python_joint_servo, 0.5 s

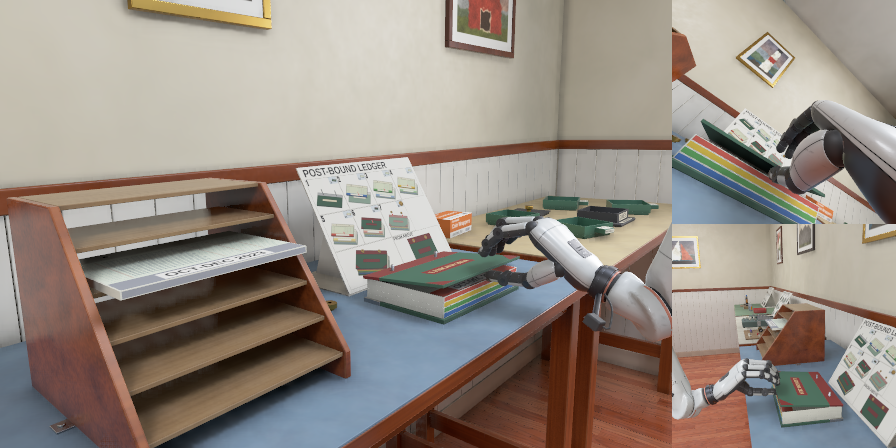R joints 7 51 112 26 -110 39, 799 -21 92, 94 4 -33, 33 2 94, 25, tips 21 35 178, 28 83 174, 7 80 171, -17 81 169, -39 92 155. Torso joints 473. Base. Camera 241 855 351, 74 -64 -18, -66 -75 -2
arm.servo_j([0.125, 0.882, 1.960, 0.458, -1.928, 0.672])
arm.gripper.move(0.025)
arm.move_thumb(0.021, 0.035, 0.178)
arm.move_index(0.028, 0.083, 0.174)
arm.move_middle(0.007, 0.080, 0.171)
arm.move_ring(-0.017, 0.081, 0.169)
arm.move_little(-0.039, 0.092, 0.155)
torso.move(0.473)
base.move(0.000, 0.000, 0.000)

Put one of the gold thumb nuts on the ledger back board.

arm.servo_j([0.155, 0.740, 2.189, 0.494, -2.055, 0.731])
arm.gripper.move(0.042)
arm.move_thumb(0.022, 0.033, 0.176)
arm.move_index(0.029, 0.098, 0.178)
arm.move_middle(0.006, 0.098, 0.177)
arm.move_ring(-0.017, 0.098, 0.172)
arm.move_little(-0.039, 0.102, 0.155)
